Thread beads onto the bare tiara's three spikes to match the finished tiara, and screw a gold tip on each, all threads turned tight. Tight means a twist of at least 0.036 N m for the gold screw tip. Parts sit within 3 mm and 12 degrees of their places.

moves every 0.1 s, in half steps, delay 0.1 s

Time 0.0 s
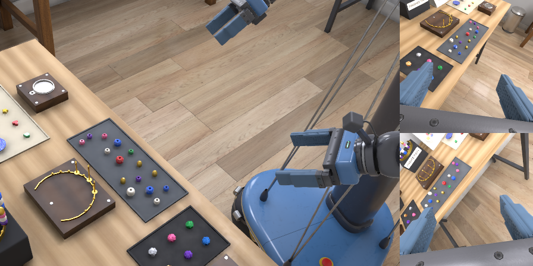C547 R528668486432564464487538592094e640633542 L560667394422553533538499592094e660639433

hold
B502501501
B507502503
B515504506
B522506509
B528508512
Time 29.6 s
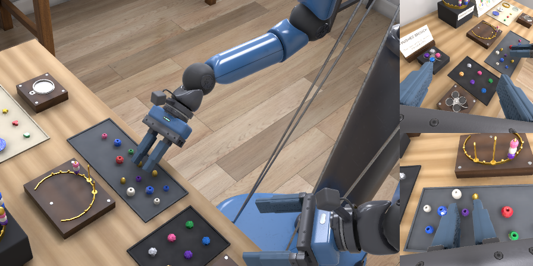C547 R493712419451558435420499560022e587659499 L541667353418553523527500596094e634660401

hold
hold
hold
R498508493
R495518484
R491522482
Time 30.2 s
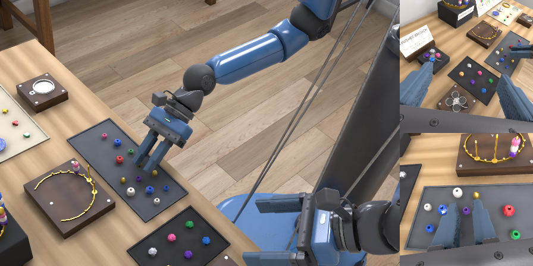C547 R493713418452558435419500559022e586659499 L541667353418553523527500596094e634660401

R491520484
R493512489
R498506495
R498502499
hold
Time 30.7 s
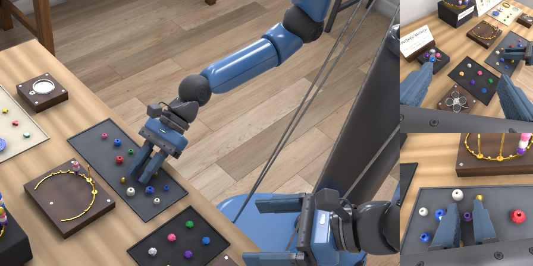C547 R491717414452558435419500559022e582660497 L541667353418553523527499596094e634660401

R500500500
R500500500501500498486
hold
R500500500500500500500
hold
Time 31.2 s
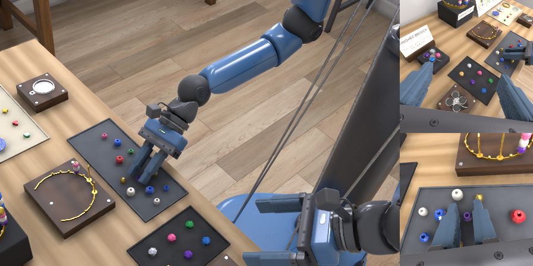C547 R491718415452559435419500559022e582660497 L541667353418553523527499596094e634660401

hold
hold
R500500500500500500495
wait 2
R495484496
R488468492
R478448484500502500500
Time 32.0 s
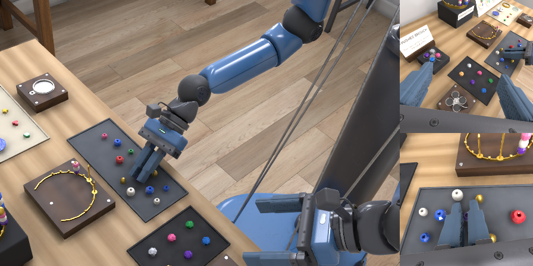C547 R491716414452558435419500559012e582660497 L541667353418553523527499596094e634660401

R465436478500506500500
R448440467500510500500
R436452459500514500500
R438466460500514500500
R446480467500512500500
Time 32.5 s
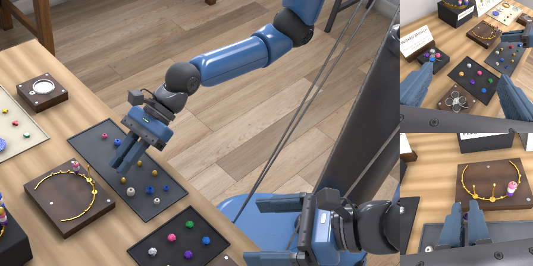C547 R479702407447558438424500565012e574660491 L541667353418553523527500596094e634660401

R460494476500508500500
R474504483
R486508491500502500500
hold
R500502500
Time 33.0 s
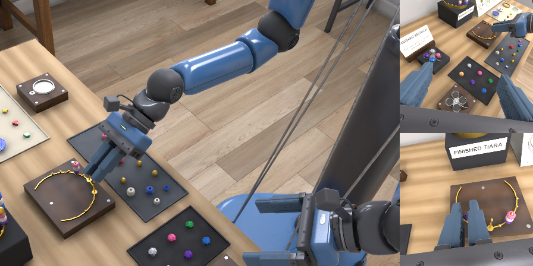C547 R469700400443559442428500570012e565658484 L541667353418553523527499596094e634660401

hold
R500500500
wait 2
R500502500
R500504500
R500508500
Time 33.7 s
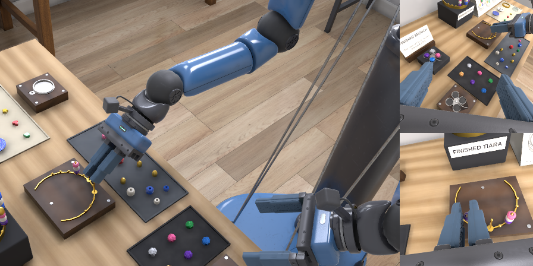C547 R469701400443559442429500570012e565658483 L541667353418553523527499596094e634660401

R500512500
R500522500
R500528500
R500532500
R500530500
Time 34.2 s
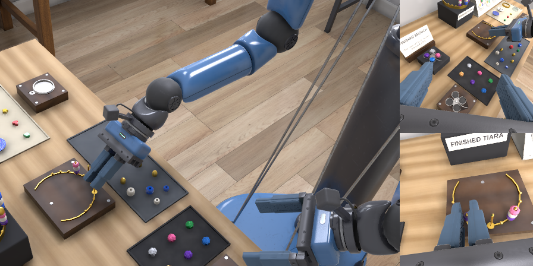C547 R469707400443559442428500570012e564658483 L541667353418553523527499596094e634660401

R500520500
R502510501500500500510
R502502501500500500507
hold
R500500500
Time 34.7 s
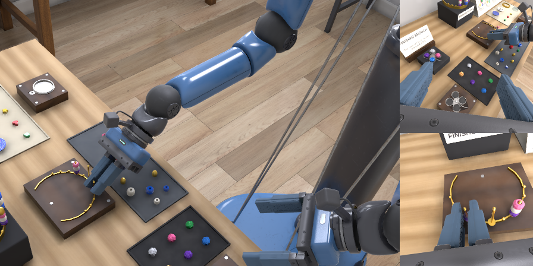C547 R469711400443558442429500570012e563658482 L541667353418553523527499596094e634660401

hold
hold
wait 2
R513492513
R526488522500500500504
R535488522500496500500
